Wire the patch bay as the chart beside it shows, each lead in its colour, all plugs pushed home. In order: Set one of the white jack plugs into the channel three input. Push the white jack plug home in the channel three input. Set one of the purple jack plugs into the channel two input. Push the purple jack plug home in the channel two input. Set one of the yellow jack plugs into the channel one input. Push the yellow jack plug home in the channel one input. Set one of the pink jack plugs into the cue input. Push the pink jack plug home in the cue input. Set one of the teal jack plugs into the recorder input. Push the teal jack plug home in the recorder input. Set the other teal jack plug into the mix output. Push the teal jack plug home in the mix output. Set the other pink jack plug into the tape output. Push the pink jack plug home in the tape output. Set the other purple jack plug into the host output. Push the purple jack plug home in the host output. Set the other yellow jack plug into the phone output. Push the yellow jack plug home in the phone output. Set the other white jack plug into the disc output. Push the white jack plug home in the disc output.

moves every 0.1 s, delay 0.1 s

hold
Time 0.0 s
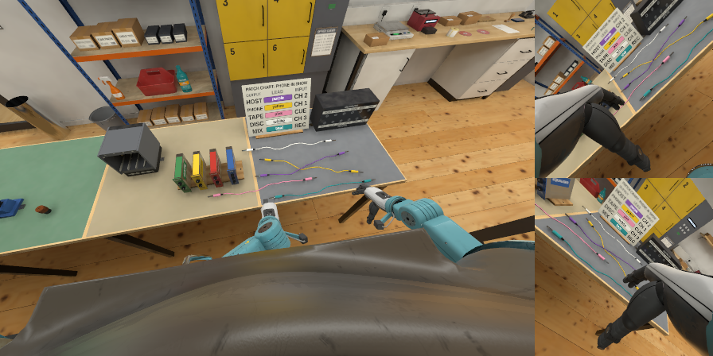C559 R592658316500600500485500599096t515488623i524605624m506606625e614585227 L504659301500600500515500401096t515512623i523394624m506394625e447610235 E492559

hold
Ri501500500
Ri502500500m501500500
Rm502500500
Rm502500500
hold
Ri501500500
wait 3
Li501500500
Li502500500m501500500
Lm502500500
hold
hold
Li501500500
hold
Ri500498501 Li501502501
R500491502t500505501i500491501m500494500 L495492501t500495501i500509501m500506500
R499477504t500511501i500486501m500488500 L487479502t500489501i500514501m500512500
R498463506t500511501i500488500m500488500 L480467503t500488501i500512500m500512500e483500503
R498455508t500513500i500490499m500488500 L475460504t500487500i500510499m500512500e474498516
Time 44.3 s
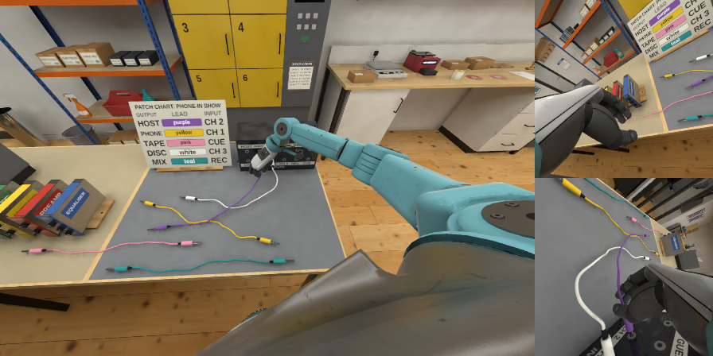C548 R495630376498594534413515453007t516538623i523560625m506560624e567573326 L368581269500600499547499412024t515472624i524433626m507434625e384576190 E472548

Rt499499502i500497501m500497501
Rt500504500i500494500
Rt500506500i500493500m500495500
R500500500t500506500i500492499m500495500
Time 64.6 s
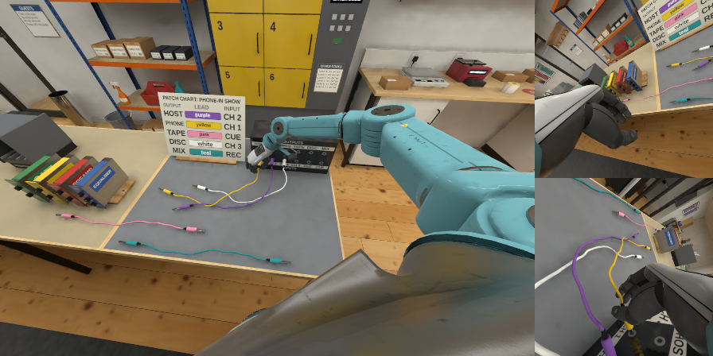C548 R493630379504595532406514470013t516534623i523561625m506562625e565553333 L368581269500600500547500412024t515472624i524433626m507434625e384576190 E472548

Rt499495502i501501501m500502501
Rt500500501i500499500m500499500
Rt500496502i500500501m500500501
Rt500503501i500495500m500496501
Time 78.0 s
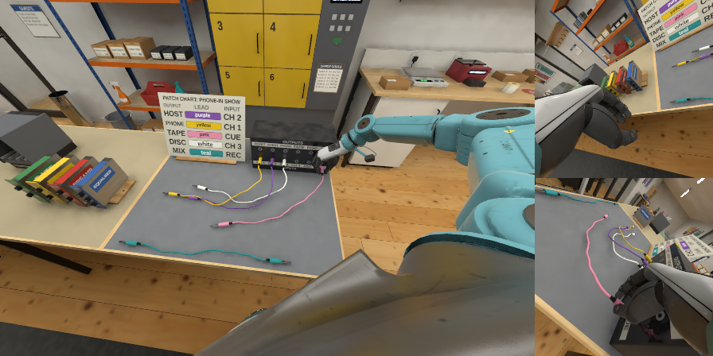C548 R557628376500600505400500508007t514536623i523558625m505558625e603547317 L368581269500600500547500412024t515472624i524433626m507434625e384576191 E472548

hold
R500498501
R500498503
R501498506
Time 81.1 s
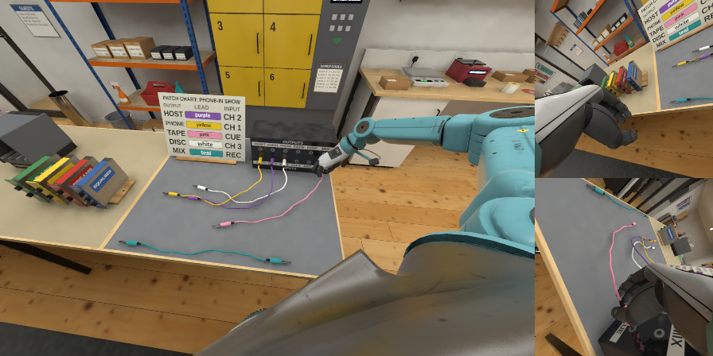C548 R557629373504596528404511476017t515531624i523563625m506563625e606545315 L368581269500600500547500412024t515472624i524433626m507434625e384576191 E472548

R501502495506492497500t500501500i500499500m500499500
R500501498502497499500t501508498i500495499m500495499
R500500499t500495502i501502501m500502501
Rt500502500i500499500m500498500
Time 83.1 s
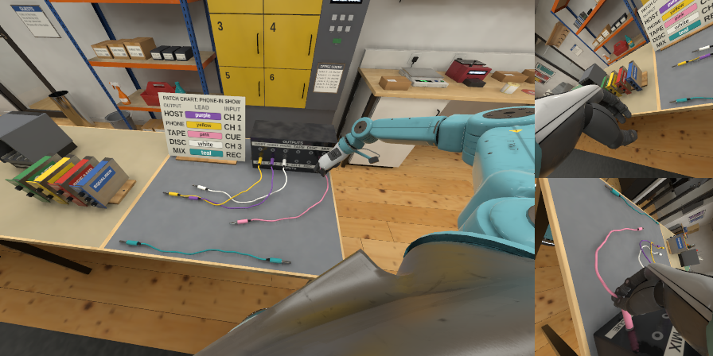C548 R558630376504594533407516466000t517547623i526551626m504555626e605546316 L368581269500600500547500412024t515472624i524433626m507434625e384576191 E472548

R501498512i495485493
R501498513
hold
hold
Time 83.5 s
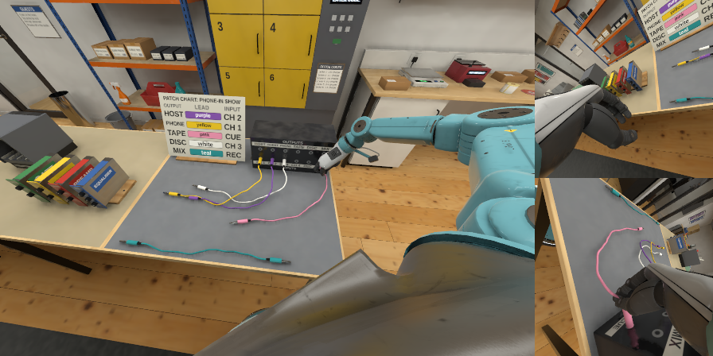C548 R558630377504594533407515466000t517548623i525552626m504555627e604547317 L368581269500600500547500412024t515472624i524433626m507434625e384576191 E472548

R501498506
R500498500t502522489
R499498500t501513493i497492496m501488493
Rt499494499i499504499m501501497
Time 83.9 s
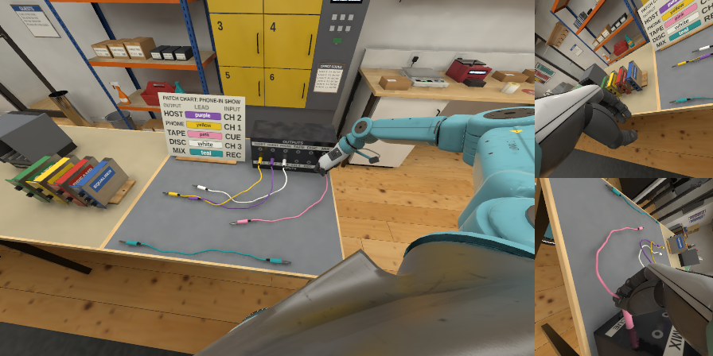C548 R558630376504594534407516467000t517547623i525552626m504555627e605546315 L368581269500600500547500412024t515472624i524433626m507434625e384576190 E472548

Rt499482501i499508499m501511499
Rt498479502i500514500m501512499
R500499500t498482502i499514500m501511500
Rt499492501i499510500m501504500
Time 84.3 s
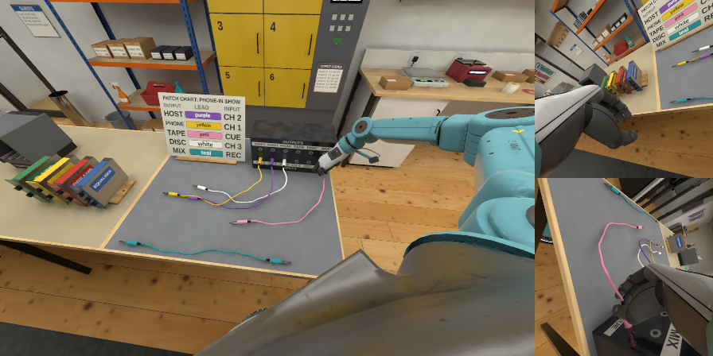C548 R558630376504594535407516467018t515531624i524562625m506565625e605546315 L368581269500600500547500412024t515472624i524433626m507434625e384576191 E472548

Rt500499500i500502500
Rm500499500
hold
R500499500
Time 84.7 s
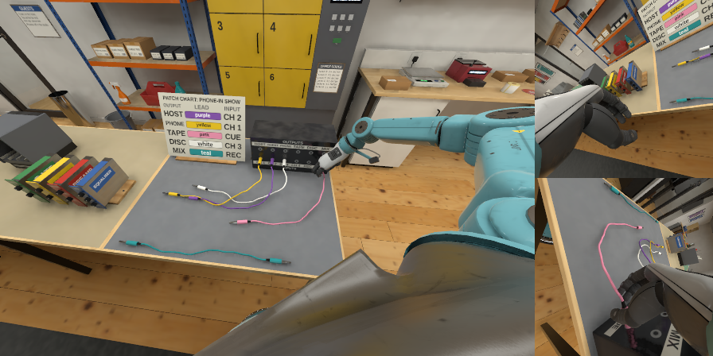C548 R558630376504594535407516468025t515527624i524567625m506567625e605546315 L368581269500600500547500412024t515472624i524433626m507434625e384576191 E472548

R500496498
R500491495
R499485489
R498482484
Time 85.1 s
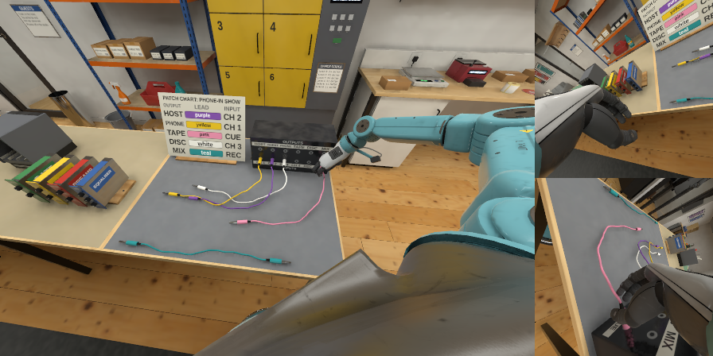C548 R558627375504594535407516468025t515527624i524567625m506567625e606545314 L368581269500600500547500412024t515472624i524433626m507434625e384576190 E472548

R497483478
R497485473
R497487472
R497489475
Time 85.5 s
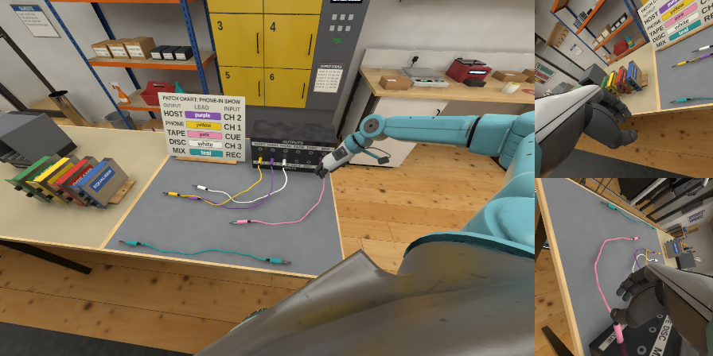C548 R557620364504594535407516468025t515527624i524567625m506567625e613542307 L368581269500600500547500412024t515472624i524433626m507434625e384576191 E472548

R498494485
hold
hold
hold
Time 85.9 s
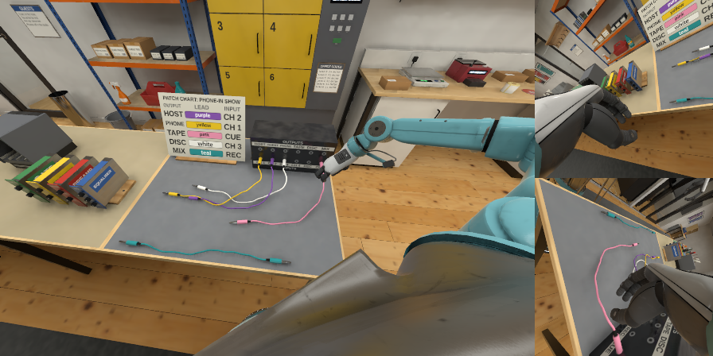C548 R556618359504594535407516468025t515527624i524567625m506567625e617541302 L368581269500600500547500412024t515472624i524433626m507434625e384576191 E472548

hold
B491497500
B476492500
B464488500
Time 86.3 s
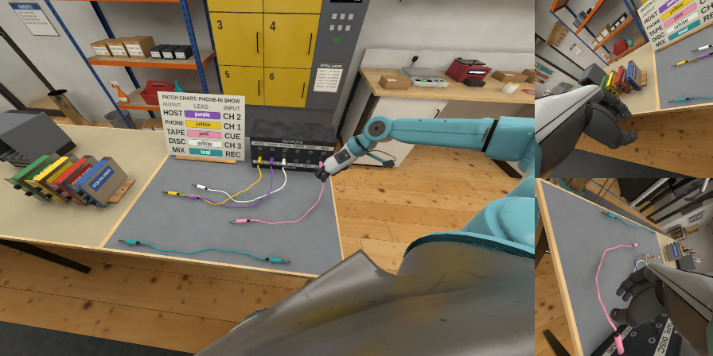C548 R557618359504594534407516467025t515527624i524567625m506567625e617541302 L368581269500600499547499412024t515472624i524433626m507434625e385576190 E472548

B460487499
B466490499
B480494500
hold
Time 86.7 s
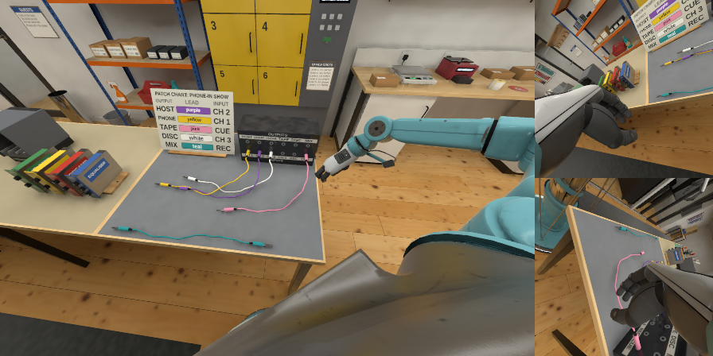C548 R556618360504594535407516468025t515527624i524567625m506567625e615541304 L368580269500600500547500412024t515472624i524433626m507434625e382577192 E472548

hold
hold
hold
hold
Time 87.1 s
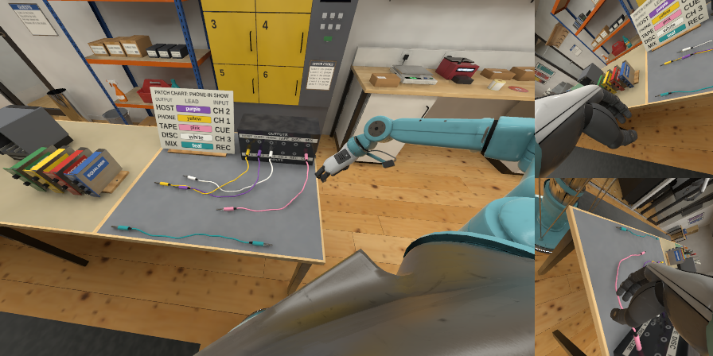C548 R556618359504594534407516467025t515527624i524567625m506567625e617541302 L368581269500600500547500412024t515472624i524433626m507434625e385576190 E472548

hold
hold
hold
hold
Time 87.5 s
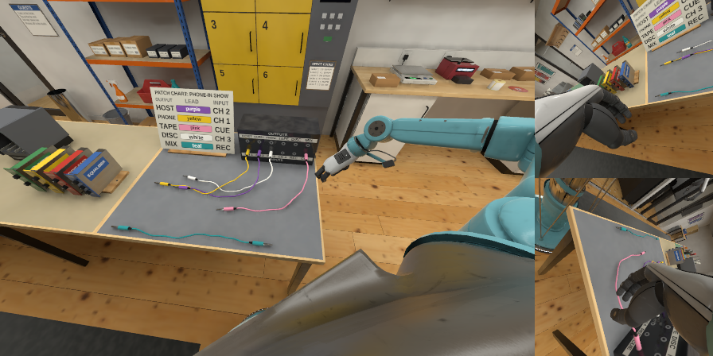C548 R556618359504594535407516467025t515527624i524567625m506567625e617541302 L368581269500600500547500412024t515472624i524433626m507434625e384576190 E472548

R490501492499507500500
R479503484497515500500
R472504479496521500500
R470503478496525501500
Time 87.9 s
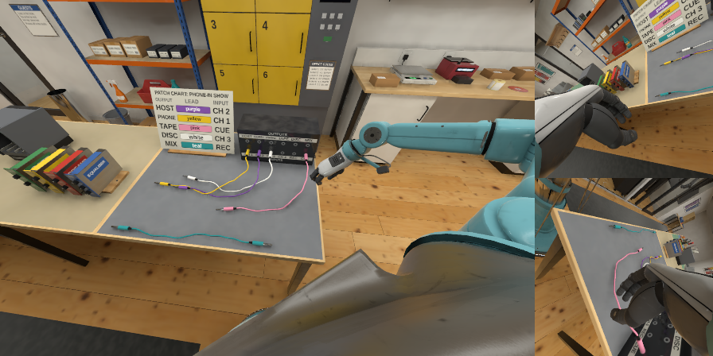C548 R551619355509595531403516481025t515527624i524567625m506567625e617541302 L368581269500600500547500412024t515472624i524433626m507434625e384576191 E472548

R469503478496527502500
R470503478496528503500
R471503478496529503500
R471503479496530503500
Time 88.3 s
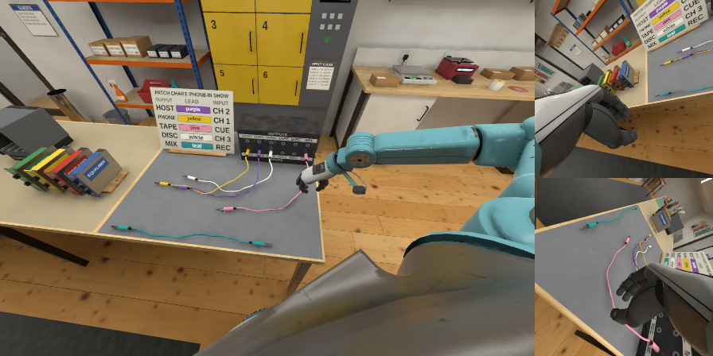C548 R538620345517596520403513519025t515527624i524567625m506567625e615542305 L368581269500600500547500412024t515472624i524433626m507434625e384576191 E472548

R472503480497530504500
R472503481497530504500
R472503480498530505500
R473503480498530505500e470516524
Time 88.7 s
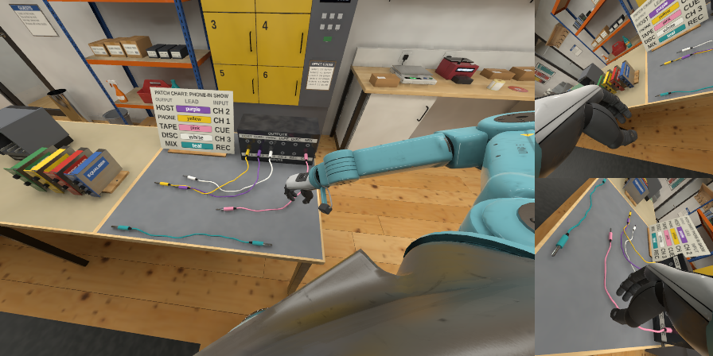C548 R526622335518598507420511558025t515527624i524567625m506567625e607546313 L368581269500600500547500412024t515472624i524433626m507434625e384576191 E472548

R473504479498530505500e463518525
R473504479499530505500
R472504478499530505500
R472504477499530505500
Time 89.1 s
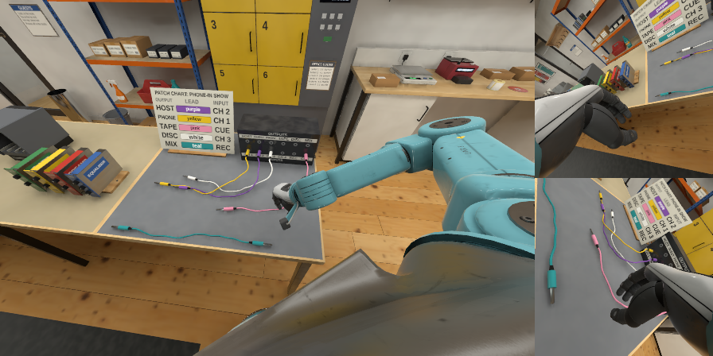C548 R514624326512599498452507587025t515527624i524567625m506567625e592555323 L368581269500600500547500412024t515472624i524433626m507434625e384576190 E472548

R470505476500530505500
R469507475501529504500e439536504
R470510475501526504500e441533497
R472514477502523503500e446525493
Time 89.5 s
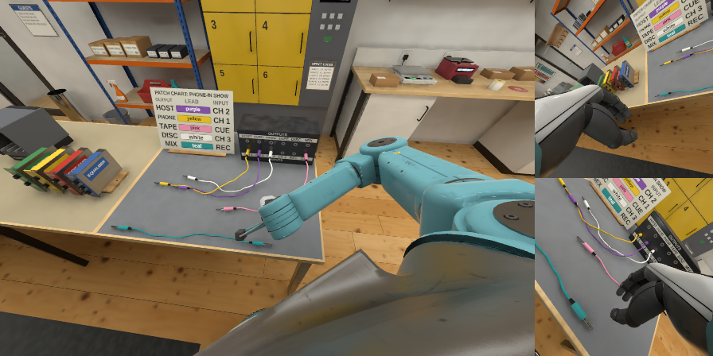C548 R501626315503600495492505600025t515527624i524567625m506567625e569569327 L368581269500600500547500412024t515472624i524433626m507434625e384576191 E472548

R477517482502515502500e458517492
R484519487501506501500e475512493
R492514493
hold
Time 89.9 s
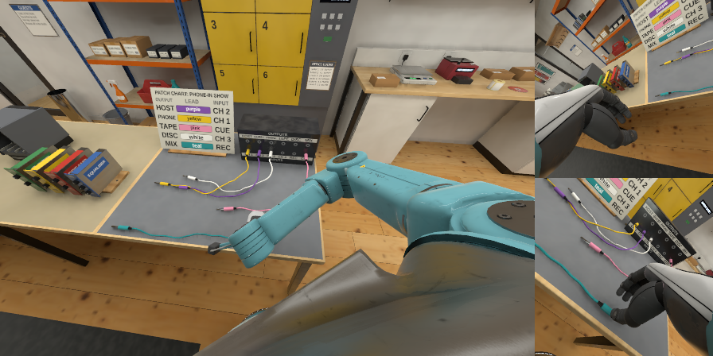C548 R492633308500600497511503599025t515527624i524567625m506567625e551578324 L368581269500600500547500412024t515472624i524433626m507434625e384576191 E472548

hold
R500500500
hold
R499506500
R499515500499498500500
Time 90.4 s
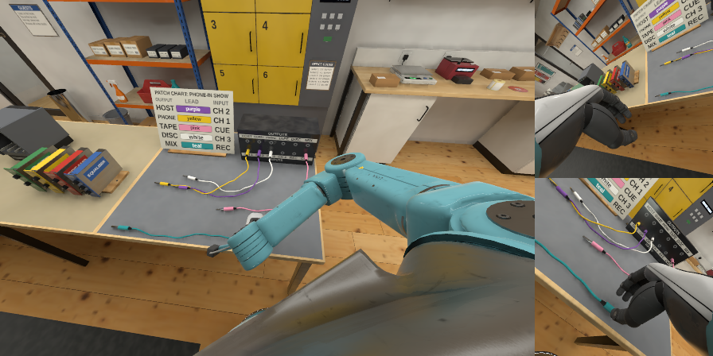C548 R492634308500600497510503599025t515527624i524567625m506567625e550579323 L368581269500600500547500412024t515472624i524433626m507434625e384576191 E472548

R500519499
R500517500
R500513500
R500508500
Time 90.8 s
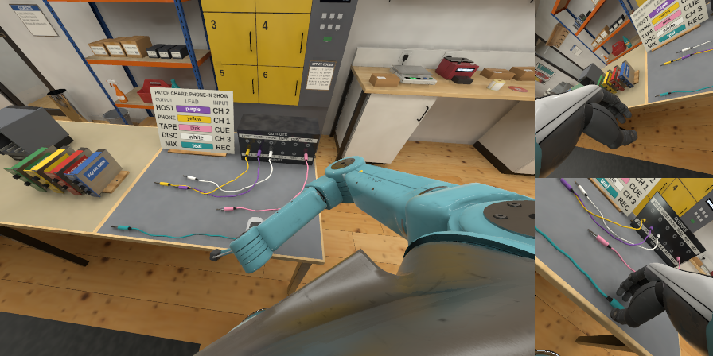C548 R492641308500600496509504600025t515527624i524567625m506567625e551581322 L368581269500600500547500412024t515472624i524433626m507434625e384576191 E472548

R500504500
hold
Rm500499500
Rt500504500i500497500m500496500
hold
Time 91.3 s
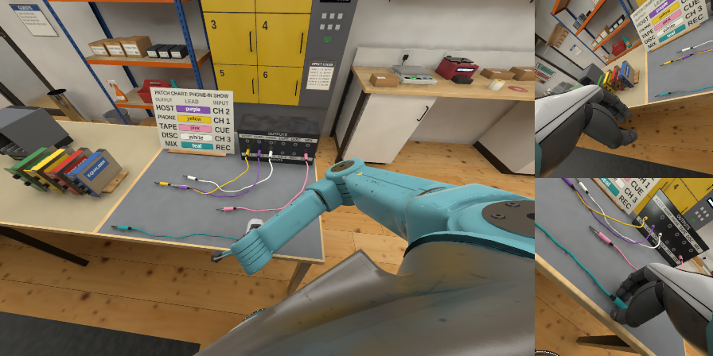C548 R492643308500600496509504600024t515527624i524567625m506566625e551582321 L368581269500600500547500412024t515472624i524433626m507434625e384576191 E472548

Ri500496500m500496500
Rt500503500i500496500m500495500
Rt500503500
Rt500503500i500496500m500495500
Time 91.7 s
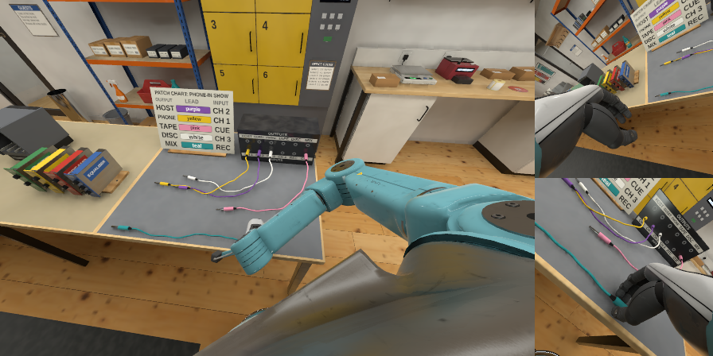C548 R492643308500600496509504600016t515531624i524563625m506562625e551582321 L368581269500600500547500412024t515472624i524433626m507434625e384576191 E472548

Rt500503500i500496500m500495500
Rt500499500i500496500m500501500
Ri500496500m500501500
Rt501507498i499498499m500496498
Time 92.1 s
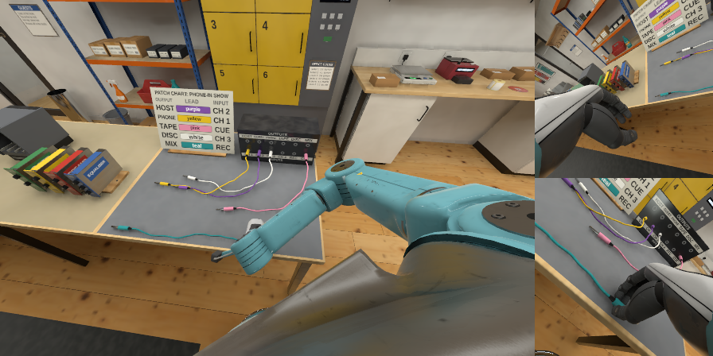C548 R492643308500600496509504600011t515532624i524559625m506558626e551582321 L368581269500600500547500412024t515472624i524433626m507434625e384576191 E472548

Rt502518494i498494497m499491496
Rt503527490i497491496m499487494
R500494500i498490496
R500485500i498489496
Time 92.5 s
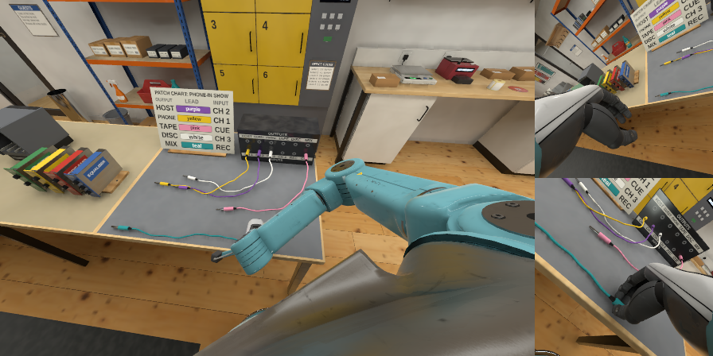C548 R492643308500600496509504600008t515535624i523558625m506557625e551582321 L368581269500600500547500412024t515472624i524433626m507434625e384576191 E472548

R502475505500496500500t502523491e503485510
R505467511501490500500e511475516
R510468520501485499500
R515475529500483499500
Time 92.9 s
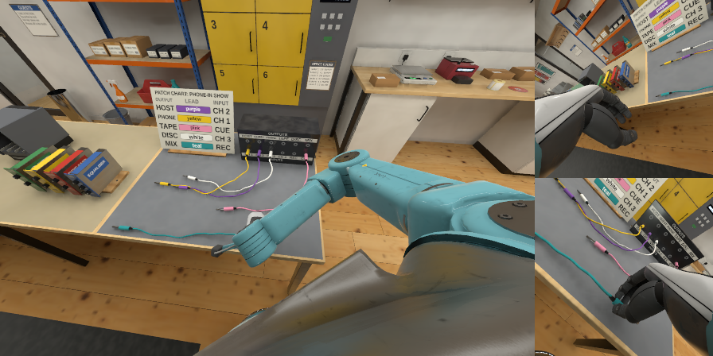C548 R493633310500600496502504600008t516535624i523558625m506557625e553576325 L368581269500600500547500412024t515472624i524433626m507434625e384576191 E472548

R518484534500481500500
R519490535500481500500
R518494534501481500500
R517495533501481500500e542473494
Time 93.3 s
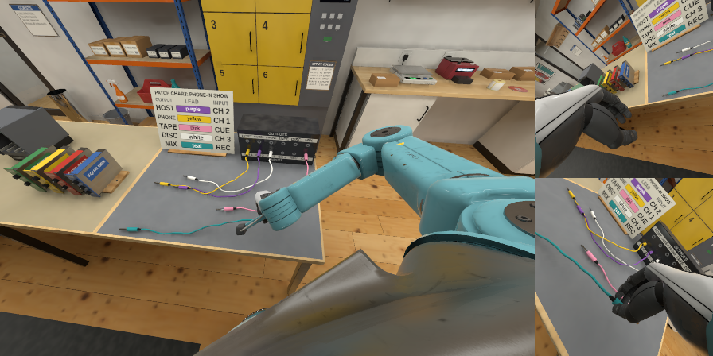C548 R499626321501600497478503598008t516535624i523558625m506557625e572563329 L368581269500600500547500412024t515472624i524433626m507434625e384577190 E472548

R517495532501480500500
R517494531500480500500
R517495531500481500500
R516496531501481500500
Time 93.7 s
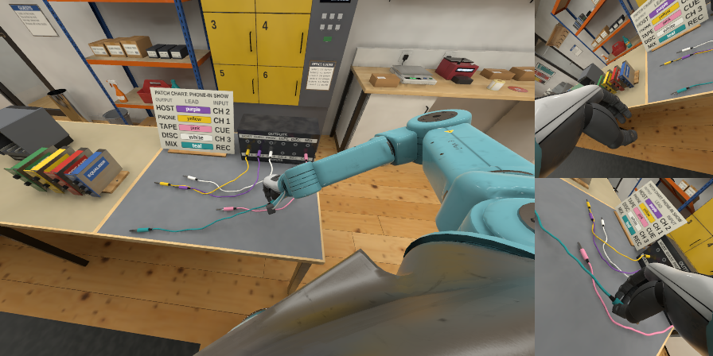C548 R507623337503600499448503585008t516535624i523558625m506557625e589552326 L368581269500600500547500412024t515472624i524433626m507434625e384577190 E472548

R516496531501480500500
R516496531501480500500
R517497531501481500500t501523491
R517498532500481500500
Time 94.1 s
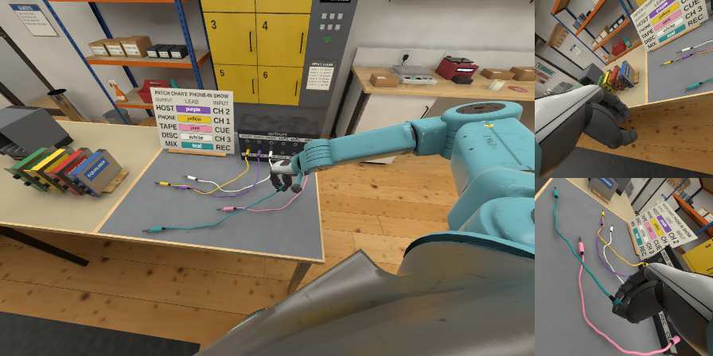C548 R514622351503600500426502567008t516535624i523558625m506557625e598546321 L368581269500600500547500412024t515472624i524433626m507434625e384577191 E472548

R517499532500481500500
R516499532501481500500
R516501532501482500500
R515504534501482501500
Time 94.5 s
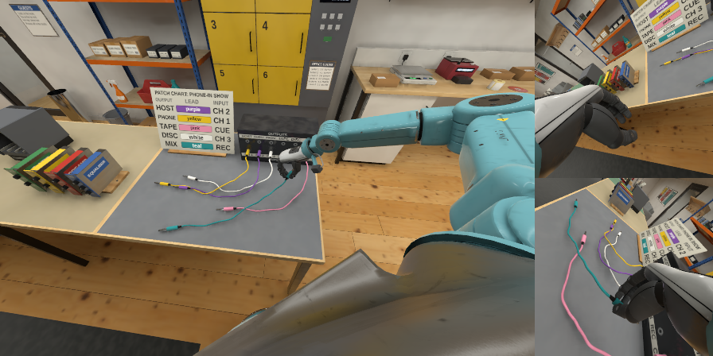C548 R521621365503600502410502544007t515535624i523558625m506557625e598543321 L368581269500600500547500412024t515472624i524433626m507434625e384577190 E472548

R514508534501482501500
R512512534501483500500
R508514530501486500500
R505515524501491501500e474514512
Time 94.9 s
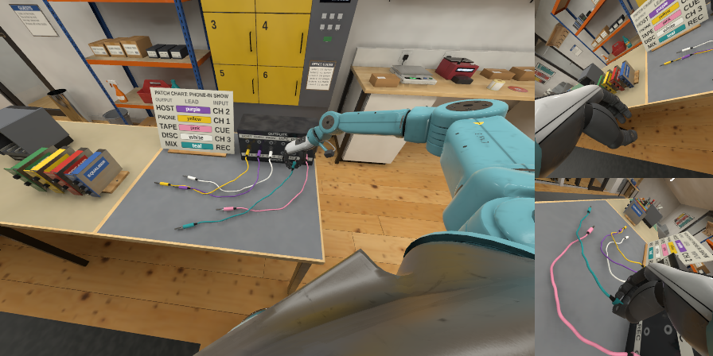C548 R527624380501600503402501520007t515535624i523558625m506557625e591548325 L368581269500600500547500412024t515472624i524433626m507434625e384577190 E472548

R503512516501496500500e481509508
R501505508t500522491
R501502502
hold
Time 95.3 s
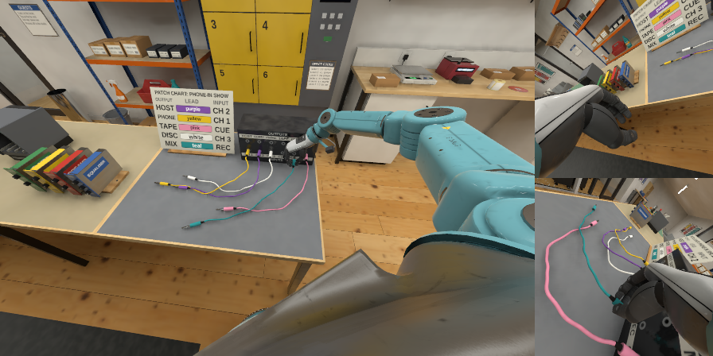C548 R529629387500600504401500511007t515535624i523558625m506557625e584552328 L368581269500600500547500412024t515472624i524433626m507434625e384576190 E472548

R500500500
R500500500500499500500
R501500501500496500500
R501500503500493500500
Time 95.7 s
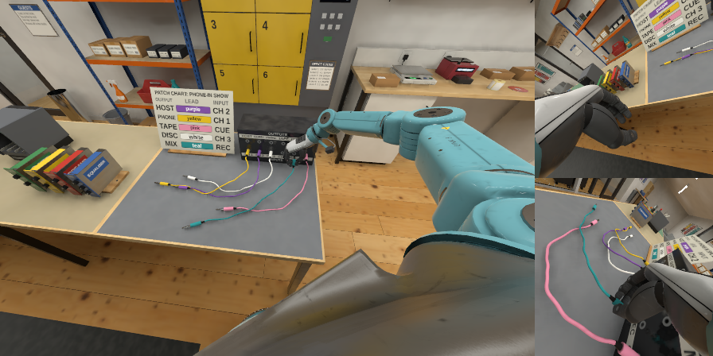C548 R529629387501600504401500511007t515535624i523558625m506557625e583552328 L368581269500600500547500412024t515472624i524433626m507434625e384576190 E472548

R501500505500495500500
R501500505
R501500505
R501500506
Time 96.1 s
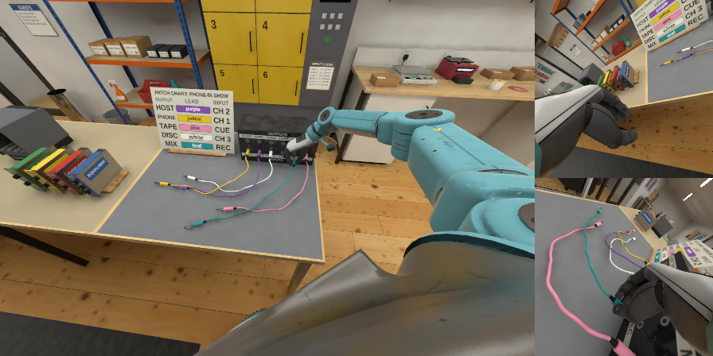C548 R529629389500600504400500504007t515535624i523558625m506557625e580554329 L368581269500600500547500412024t515472624i524433626m507434625e384576190 E472548

R500499506
R500498505
R501499503
hold
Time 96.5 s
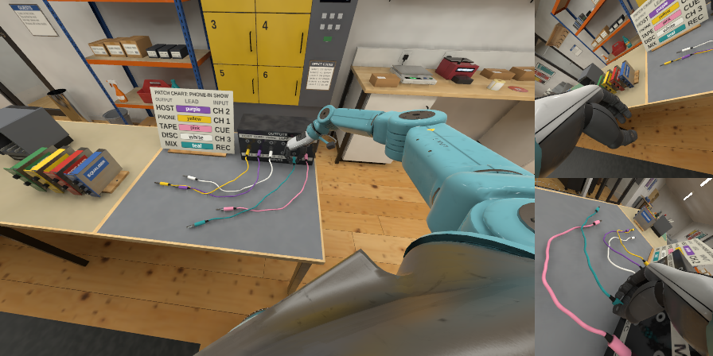C548 R529628391500600504400500505007t515535624i523558625m506557625e577555330 L368581269500600500547500412024t515472624i524433626m507434625e384576190 E472548

R500500501
hold
hold
R500499501
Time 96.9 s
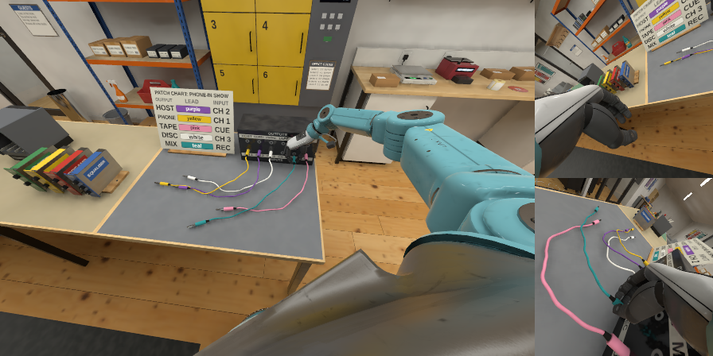C548 R529628391500600504400500505007t515536624i523558625m506557625e577555330 L368581269500600500547500412024t515472624i524433626m507434625e384576191 E472548

R500498503
R500498505
R501499507
R501500509
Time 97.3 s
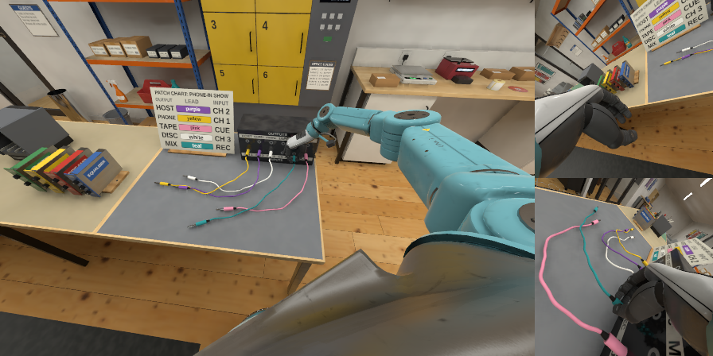C548 R529628393500600504400500504007t515536624i523558625m506557625e575555331 L368581269500600500547500412024t515472624i524433626m507434625e384576191 E472548

R502500509
R501500506
R501499504501500500500
hold
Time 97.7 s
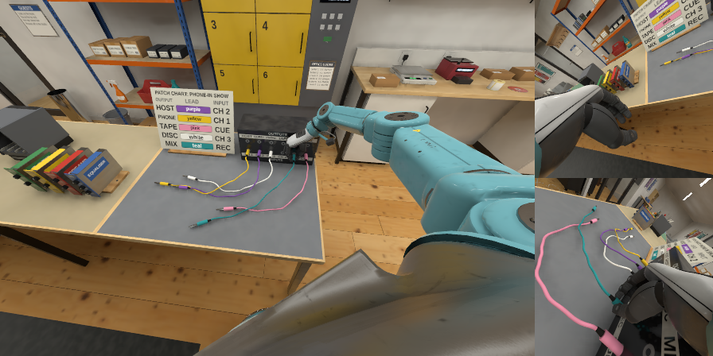C548 R529628395500600504400500504007t516536624i523558625m506557625e571556332 L368581269500600500547500412024t515472624i524433626m507434625e384576191 E472548

hold
R501500501t499511496i499495498m500494497
R501500499t499500500i500499500m500499500
R501500499t500499500i500501500m500501500
Rt500499500i500502500m500502500
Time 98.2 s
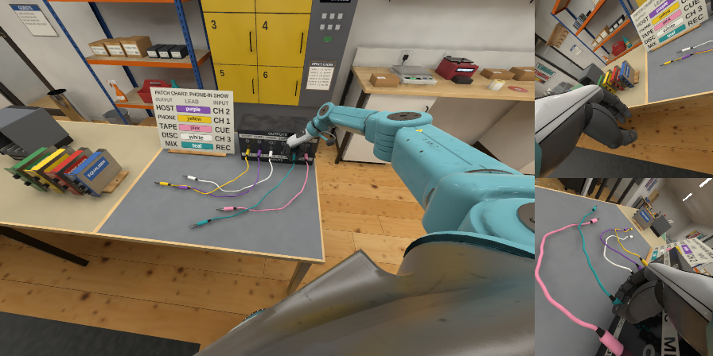C548 R530628394500600504400500504009t516534624i523559625m506558625e573556331 L368581269500600500547500412024t515472624i524433626m507434625e384576191 E472548

Rt500499500i500502500m500502500
Rt500498500i500503500m500503500
Rt500497500i500503500m500503500
Ri500502500m500504500
